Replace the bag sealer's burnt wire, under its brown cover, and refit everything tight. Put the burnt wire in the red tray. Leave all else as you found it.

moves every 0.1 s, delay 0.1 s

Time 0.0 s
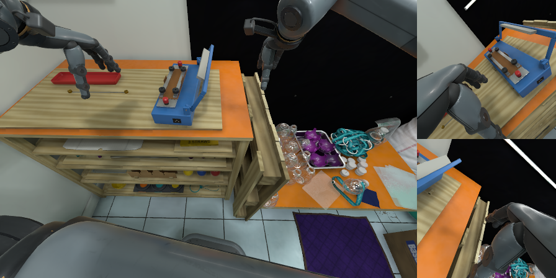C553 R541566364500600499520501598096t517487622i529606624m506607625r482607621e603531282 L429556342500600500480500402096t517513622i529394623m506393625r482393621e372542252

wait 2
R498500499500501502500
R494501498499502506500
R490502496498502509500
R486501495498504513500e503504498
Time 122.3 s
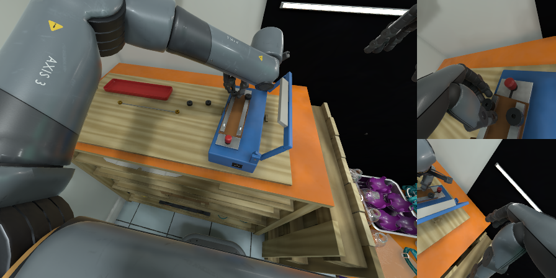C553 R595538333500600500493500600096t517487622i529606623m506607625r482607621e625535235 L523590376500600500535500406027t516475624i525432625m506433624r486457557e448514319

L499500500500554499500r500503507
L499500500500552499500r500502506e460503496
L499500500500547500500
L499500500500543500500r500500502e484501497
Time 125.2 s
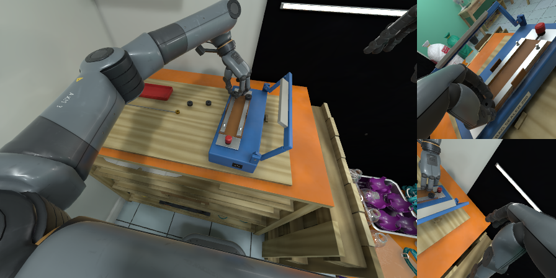C553 R595539333500600500493500600096t517487622i529606623m506607625r482607621e625535235 L522591376500600500418500557016t516470623i525438624m506437624r487460563e449544325

L500499500500459500500r500500497
L500499500500451500500
L501499500500452499500r500499497e463469489
L501499500501457500500e483450488
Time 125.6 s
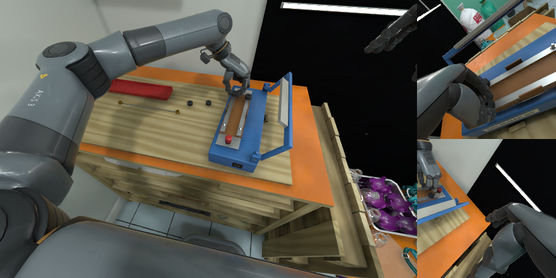C553 R595538333500600500493500600096t517487622i529606623m506607625r482607621e625535235 L523590376500600499400500496016t516470623i525438625m506438624r487460559e428536322

L500499501500459500500e496449488
L500499501500462499500r500499499
L500499500500464499500e505474493
L500499500500462499500e511479495
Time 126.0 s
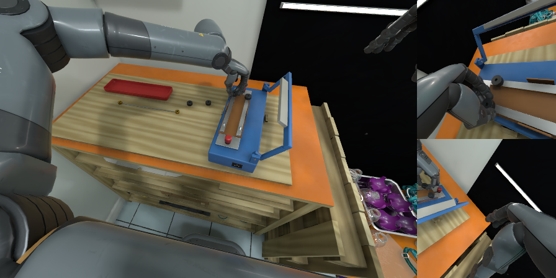C553 R595539333500600500493500600096t517487622i529606623m506607625r482607621e625535235 L522590376500600499420500441016t516470623i525438625m506438624r487458557e427518318

L500500501500458500500
L500500500500455500500
L501500501500451500500e531494503
L500500501500447500500
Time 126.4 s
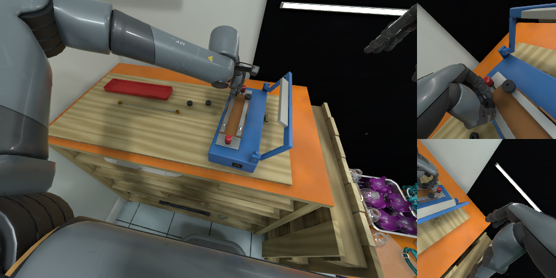C553 R595539333500600500493500600096t517487622i529606623m506607625r482607621e625535235 L523590376501600499471500404016t516470623i525438625m506438624r487458557e437514318

L500499501500446500500e547498502
L500500501500446501500
L500500501500445501500
L500500500500448500500e549515498
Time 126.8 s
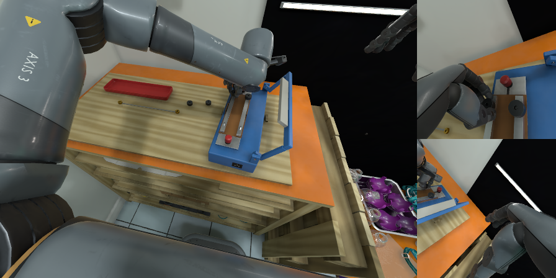C553 R595538333500600500493500600096t517487622i529606623m506607625r482607621e625535236 L523590377501600500541500409015t516470623i525438625m506438624r487458557e452514319

L500501500499458500500
L500500499499471500500
L500498499500485500500
L500497499
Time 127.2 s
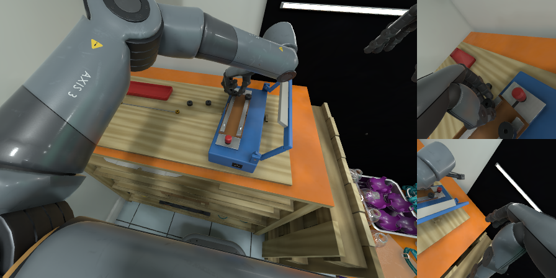C553 R595539333500600500493500600096t517487622i529606623m506607625r482607621e625535235 L523590377501600500587499451015t516470623i525438625m506438624r487458557e468521318

L500497499
L500498500500500500500
hold
hold
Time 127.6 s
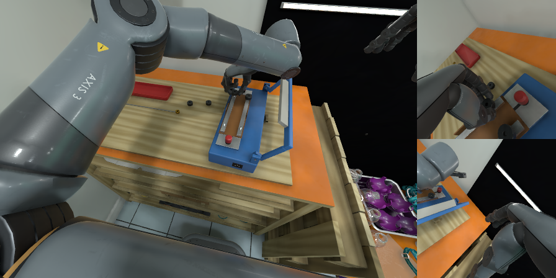C553 R595539333500600500493500600096t517487622i529606623m506607625r482607621e625535235 L523589377501600500589499455015t516470623i525438625m506438624r487458557e470521317

L499494500500503500500
L498488502500507500500
L495486507500517500500
L491489512500528500500e471483501
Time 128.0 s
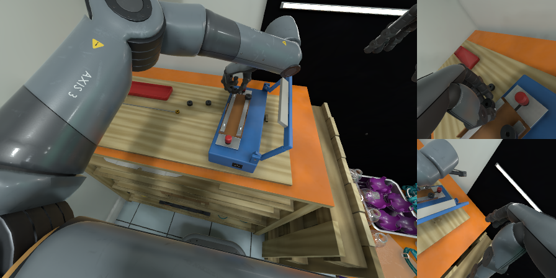C553 R595539333500600500493500600096t517487622i529606623m506607625r482607621e625535235 L522586377501600500585499448015t516470623i525438625m506438624r487458557e466518318

L488492517500536500500e461483501
L486495519500540500500e456489502
L485498520500542500500e453495502
L485501520500543500500e453501500
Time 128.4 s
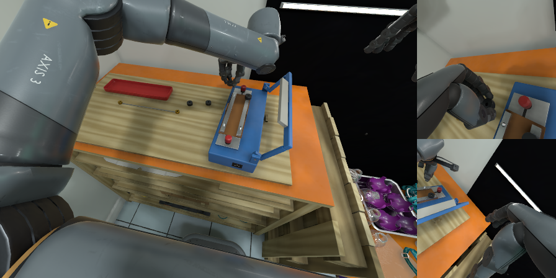C553 R595539333500600500493500600096t517487622i529606623m506607625r482607621e625535235 L517583385500600500545500411015t516470623i525438625m506438624r487458557e448513318

L486504520500543499500e457506500
L486507520500542499500e462510499
L486511520500542499500e469514500
L487514519500542499500e477518502
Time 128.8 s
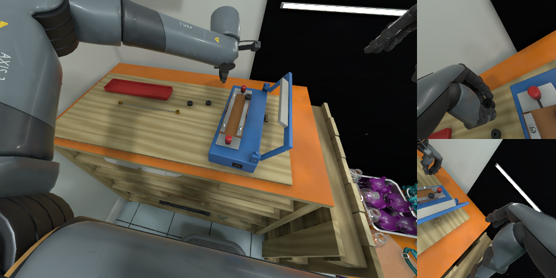C553 R595539333500600500493500600096t517487622i529606623m506607625r482607621e625535235 L512584392500600499489499401015t516470623i525438625m506438624r487458557e435515318

L488516517500539499500e485520504
L490519514500534499500
L492523512500533499500e497534508
L494529510501534500500e501550510
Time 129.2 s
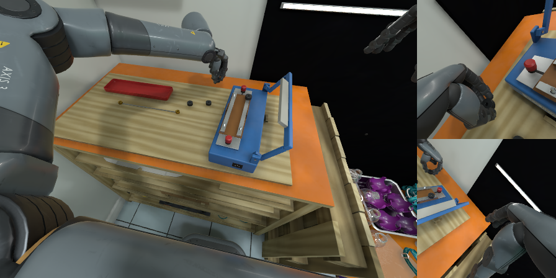C553 R595539333500600500493500600096t517487622i529606623m506607625r482607621e625535235 L507592399500600499436500423015t516470623i525438625m506438624r487458557e428524320

L494532508501533500500e507557509
L495531505500528500500e515546506
L497527502500521500500
L500520500501511500500
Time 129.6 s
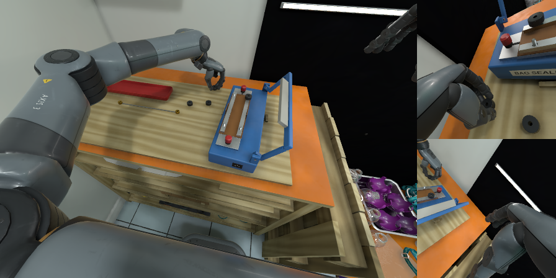C553 R595538333500600500493500600096t517487622i529606623m506607625r482607621e625535235 L505604403501600499408500461015t516470623i525438625m506438624r487458557e431545323

L500513500
L500506500500501500500
L500501500
hold
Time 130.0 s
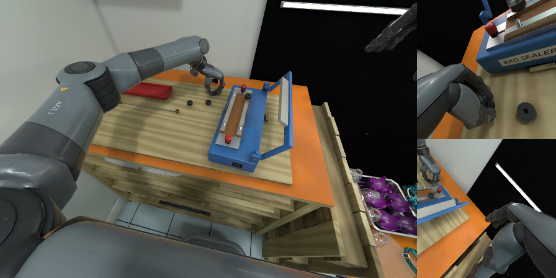C553 R595538333500600500493500600096t517487622i529606623m506607625r482607621e625535236 L505610403501600500404501471015t516470623i525438625m506438624r487458557e435550324

hold
Lt501488497i499507498m500505498r500499500
Lt500497500i500502500m500501500r500499500
Lt500501500i500499500m500499500r500501500
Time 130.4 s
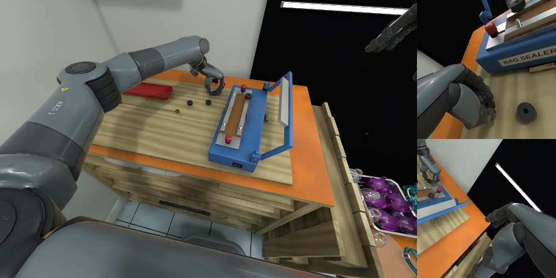C553 R595538333500600500493500600096t517487622i529606623m506607625r482607621e625535236 L505610403501600500404501471017t516471623i525438625m506437624r486457557e435550324

Lt500501500i500499500m500499500r500501500
Lt500501500i500498500m500498500
Lt500502500i500498500m500497500
Lt500505500i501493500m500494500r500500502
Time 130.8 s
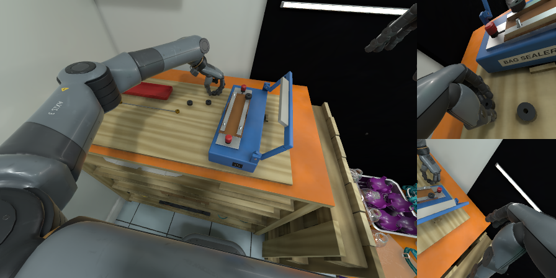C553 R595538333500600500493500600096t517487622i529606623m506607625r482607621e625535236 L505610403501600500404501471021t516473624i525435625m506435624r487458557e435550324

Li501494499r500501505
Lt501502500m500497500r500501505
Li500499500r500501506
L500497500r500500505
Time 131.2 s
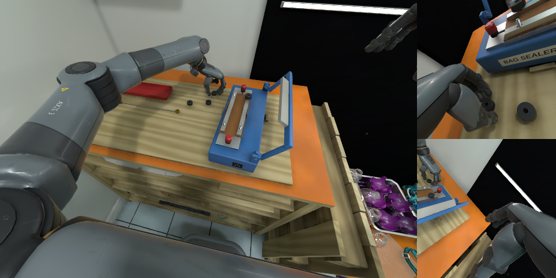C553 R595538333500600500493500600096t517487622i529606623m506607625r482607621e625535236 L505610403501600500404501471030t517476624i526430625m506430624r487459562e435550324

L500489500i500501500r500500504
L500479499500501500500
L502470498500505500500
L505463494500510500500
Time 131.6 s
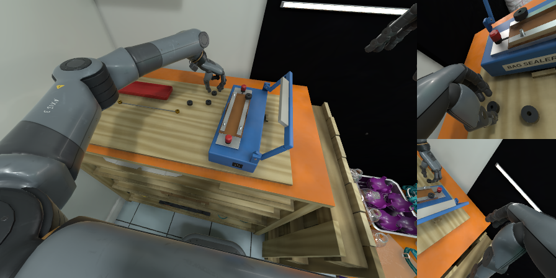C553 R595538333500600500493500600096t517487622i529606623m506607625r482607621e625535236 L505602403501600500404501474029t517476624i526431625m506430624r487460567e435547324

L513457487500516500500e511481501
L521456480500522501500
L529463472500526501500
L534473466500528500500
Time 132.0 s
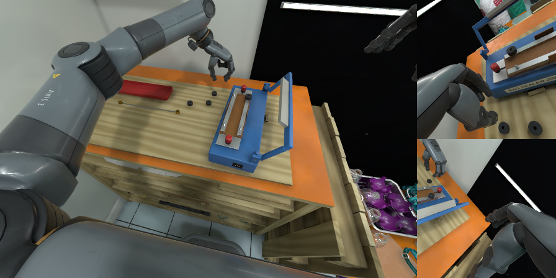C553 R595538333500600500493500600096t517487622i529606623m506607625r482607621e625535235 L513585395500600500400500504029t517476624i526431625m506430624r487460567e442540325

L536483463500529500500
L536492463499529500500
L535500465499527500500e536497498
L530505470500523500500
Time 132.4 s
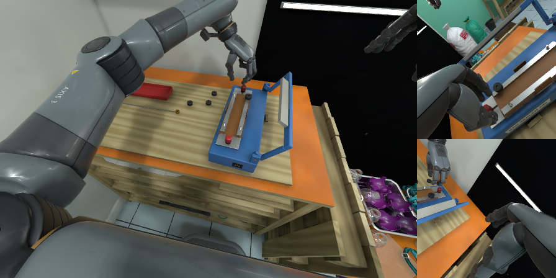C553 R595538333500600500493500600096t517487622i529606623m506607625r482607621e625535235 L529580378501600500412501547029t517476624i526431625m506430624r487460567e455538324

L521508479500517500500
L512509487500510500500
L504505495500504500500
hold
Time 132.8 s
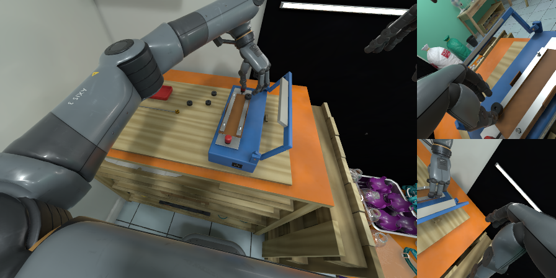C553 R595538333500600500493500600096t517487622i529606623m506607625r482607621e625535235 L535583372500600500421500561029t517476624i526431625m506430624r487460567e462540323

hold
hold
L500505500
L500511500
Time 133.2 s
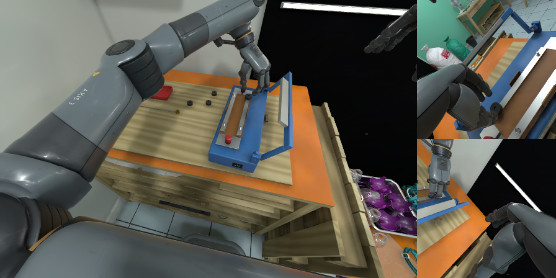C553 R595538333500600500493500600096t517487622i529606623m506607625r482607621e625535235 L535584372500600500421500561029t517476624i526431625m506430624r487460567e462540323

L500513500
L500512500
L500510500
L500509499
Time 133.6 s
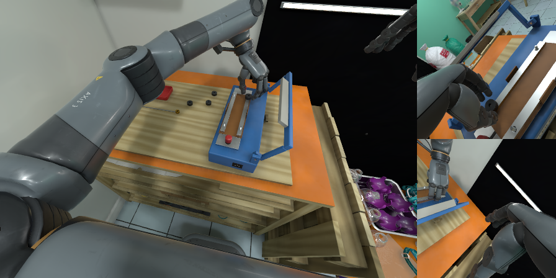C553 R595538333500600500493500600096t517487622i529606623m506607625r482607621e625535235 L535589372500600500421500561029t517476624i526431625m506430624r487460567e461542323

L500506499
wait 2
Lt500497500i500503500m500503500
Lt500495500i500505500m500505500
Lm500505500
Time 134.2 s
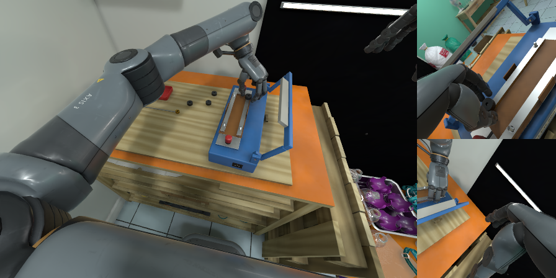C553 R595538333500600500493500600096t517487622i529606623m506607625r482607621e625535235 L535591372500600500421500561028t517476624i526431625m506431624r487460567e461544323

Lt500496500i500505500m500505500
Lt500501500i500505500m500505500
Li500501500m500505500
Lt500499500i500502500m500501500
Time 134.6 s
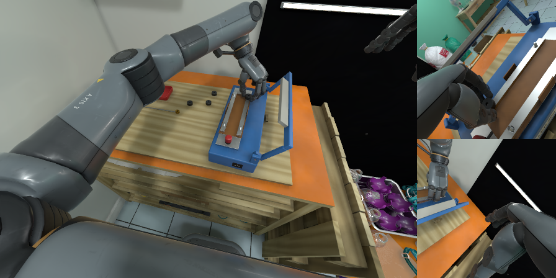C553 R595538333500600500493500600096t517487622i529606623m506607625r482607621e625535235 L535591372500600500421500561019t517473624i525437625m506438625r487460567e461544323

Lt501484496i499508497m500506497r500500499
Lt502473491i499513495m500511494r500500497
Lt503472490i499514495m500512494
L500499500500498500500i499514495r500500497
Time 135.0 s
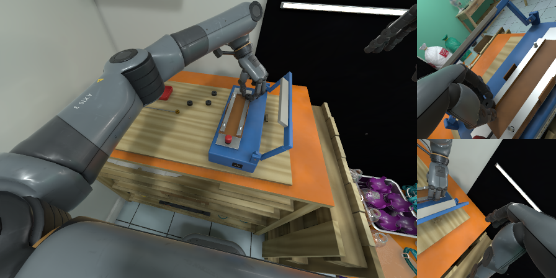C553 R595538333500600500493500600096t517487622i529606623m506607625r482607621e625535235 L535591372500600500421500561015t517470623i525438624m506439624r487460565e461544323

L500499501500489500500m500512495r500500497
L500499501500477500500r500500497e465498505
L500499500500463500500t504472489i499515494m500512494r500500497
L500499500500453500500t504467486i499518494m500515493r500500497e447487500
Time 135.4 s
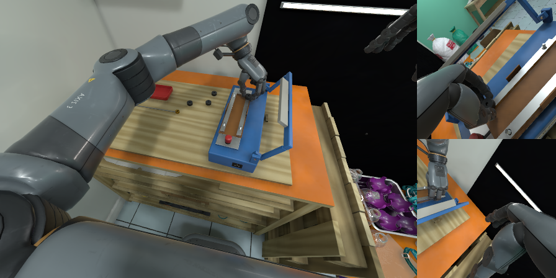C553 R595539333500600500493500600096t517487622i529606623m506607625r482607621e625535235 L535591372499600500408500540015t517470623i525438624m506440624r487459561e447543325

L501499500500454499500t505464483i498520492m500516491e461469496
L501499500500458499500r500499498e478452492
L500499500500461499500m500516492r500499498e491449489
L500499500500463499500
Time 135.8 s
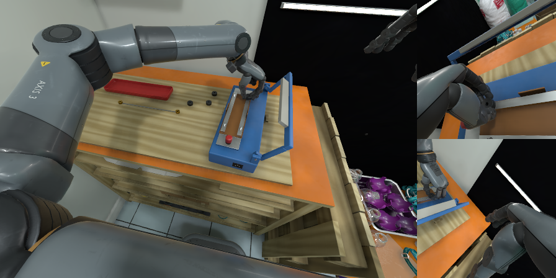C553 R595538333500600500493500600096t517487622i529606623m506607625r482607621e625535235 L536591372500600499402500482014t517469623i525438625m506440624r487459558e437531323

L500499500500464500500
L500499500500464500500r500499499e506484496
L501499500500461500500
L501499500500456499500
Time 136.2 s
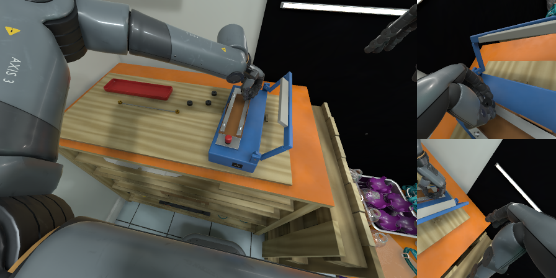C553 R595539333500600500493500600096t517487622i529606623m506607625r482607621e625535235 L535592372500600499431499428014t517469623i525438625m506440624r487458557e439517320

L501499500500452499500e527494499
L501499500500448500500
L501499500500447500500e545499497
L501499500500445500500
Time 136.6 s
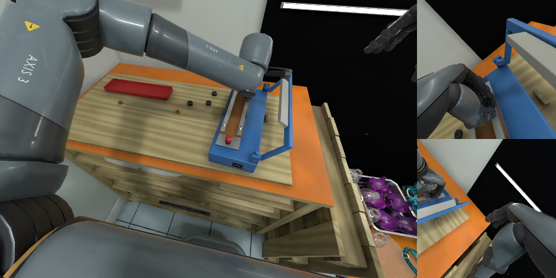C553 R595539333500600500493500600096t517487622i529606623m506607625r482607621e625535235 L536591372501600499487499401014t517469623i525438625m506440624r486458556e449516319

L501499500500445500500e552511494
L501499501499445500500
L500499500499453500500
L500499500499464500500
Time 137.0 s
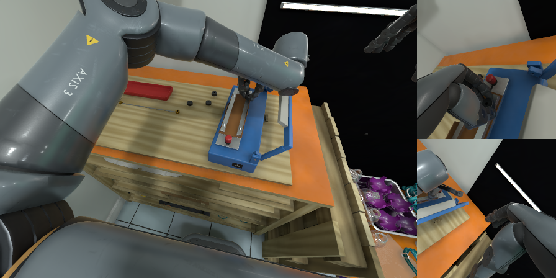C553 R595539333500600500493500600096t517487622i529606623m506607625r482607621e625535235 L536591373501600500571500430014t516469623i525439624m506439624r486458556e474523316

L500499499499477500500e524511491
hold
L501499499500498500500t506468486i499518493m500515493
Lt505475491i499514495m500512495r500499500
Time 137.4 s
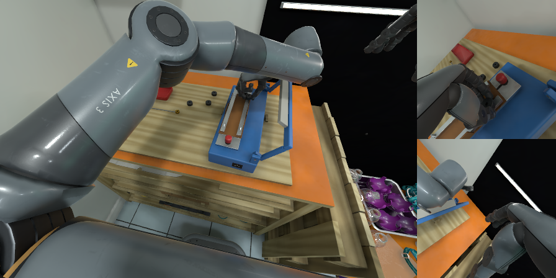C553 R595539333500600500493500600096t517487622i529606623m506607625r482607621e625535235 L536591372501600500588500452014t516469623i525438625m506439624r486458556e481526314

Lt504476491m500511495
Lt501488497i499507498m500505498
L500499500499501500500t499500500i500501500m500501500r500501500
Lt499501500i500499500m500499500
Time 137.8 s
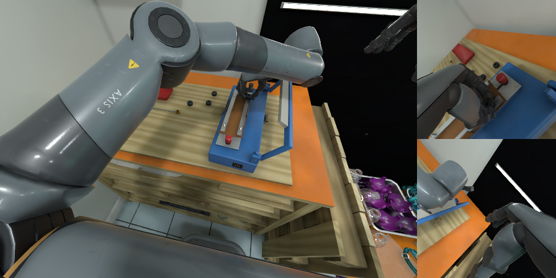C553 R595539333500600500493500600096t517487622i529606623m506607625r482607621e625535235 L536591372500600500588500452016t517470623i525438625m506439625r486457556e481526314

L500499500500502500500t499501500i500499500m500499500
L500499499500508500500t500501499i500498499m500498499
L500499499500517500500t500502499i500498499m500497499
L500499500500530499500t500504500i500495500m500494500r500501504
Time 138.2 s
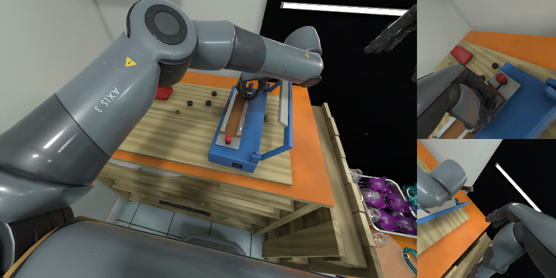C553 R595539333500600500493500600096t517487622i529606623m506607625r482607621e625535235 L536591372500600500583500444020t516472623i525435625m506436625r486458556e477523315

L500500501500544499500i500496500m500494500r500502506
L499500500500552500500i500498500m500496500r500502508e451480508
L499500499500554500500t501500500m500499500
L499500498500554500500m500501500r500500504e451493504
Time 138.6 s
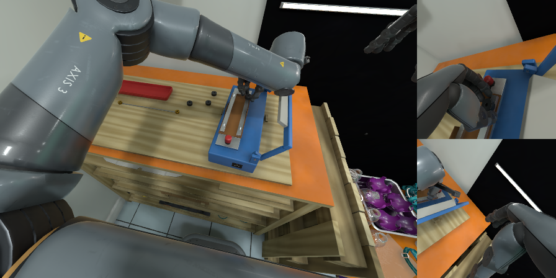C553 R595539333500600500493500600096t517487622i529606623m506607625r482607621e625535235 L536591372500600500539500408028t516475623i526431625m506430624r487460562e463517318

L499501499499554500500
L499500500499552499500e459504502
L499500501499550499500r500500501
L499500500500546499500
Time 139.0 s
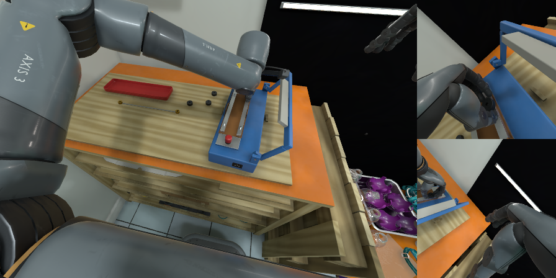C553 R595539333500600500493500600096t517487622i529606623m506607625r482607621e625535235 L536591372500600499452499413028t517475623i526431625m506431624r487460566e440517319

L500500501500541499500
L500500501500537499500
L500500501500536500500e494534509
L500500501500539500500e499552512
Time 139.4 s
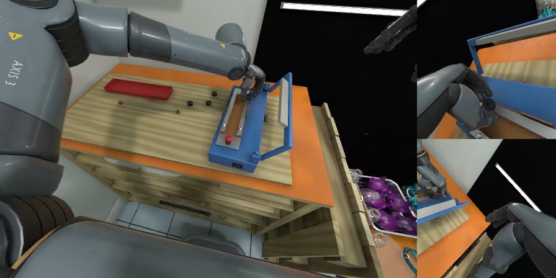C553 R595539333500600500493500600096t517487622i529606623m506607625r482607621e625535235 L536591372500600500410500457027t517475623i526431625m506431624r487460567e435526322

L499501501499541500500e510556510
L498501501500544500500
L499500501501549500500
L501499500500545500500
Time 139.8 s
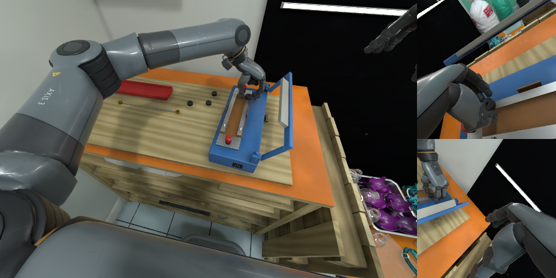C553 R595539333500600500493500600096t517487622i529606623m506607625r482607621e625535235 L535591372500600500402501519027t517475623i526431625m506431624r487460567e446543325

L501500499500537501500
L500499499501523501500
L500499500
hold
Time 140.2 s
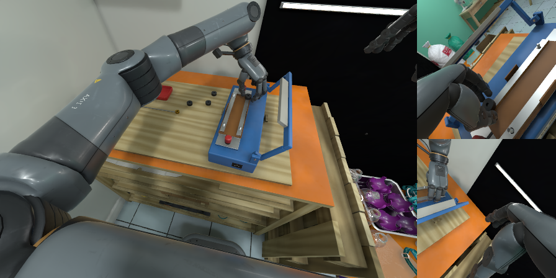C553 R595539333500600500493500600096t517487622i529606623m506607625r482607621e625535235 L535591372501600499420501560027t517475623i526431625m506431624r487460567e460544323

L499499500
L500499500500500500500
hold
Lt500501500
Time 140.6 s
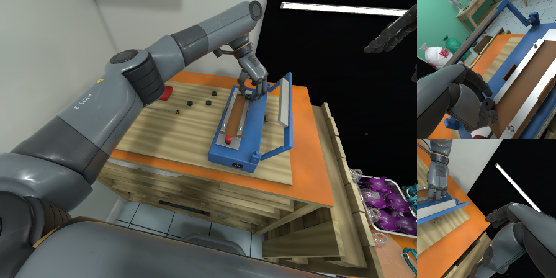C553 R595539333500600500493500600096t517487622i529606623m506607625r482607621e625535235 L535591372501600500421501561027t517475623i526431625m506431624r487460567e461544323

Lt500496500i500504500m500505500
hold
Li500504500m500505500
Lt500497500i500505500m500505500
